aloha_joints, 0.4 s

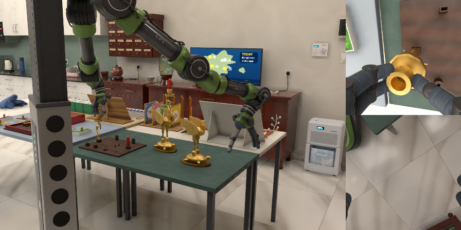R joints 4 46 29 -3 -115 -4, 630 -259 931, 0 0 -100, 100 0 0, 126, tips 0 -75 146, 12 74 147, -12 74 147. L joints 70 32 54 18 -104 43, 288 744 914, -9 24 -97, 35 -90 -25, 21, tips 0 17 145, 12 -19 146, -12 -21 147. Torso joints 768. Base. Camera -312 -1371 1377, 46 86 -21, 88 -47 1
[1.214, 0.557, 0.942, 0.307, -1.823, 0.754, 0.16, 0.000, 0.017, 0.145, 0.012, -0.019, 0.146, -0.012, -0.021, 0.147, 0.063, 0.807, 0.511, -0.044, -2.015, -0.068, 1.00, 0.000, -0.075, 0.146, 0.012, 0.074, 0.147, -0.012, 0.074, 0.147, 0.768, 0.000, 0.000, 0.000]

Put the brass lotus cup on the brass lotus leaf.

[1.197, 0.569, 0.925, -0.129, -1.913, -0.314, 0.04, 0.000, 0.004, 0.141, 0.012, -0.007, 0.142, -0.012, -0.007, 0.142, 0.063, 0.809, 0.508, -0.044, -2.013, -0.067, 1.00, 0.000, -0.075, 0.146, 0.012, 0.074, 0.147, -0.012, 0.074, 0.147, 0.768, 0.000, 0.000, 0.000]
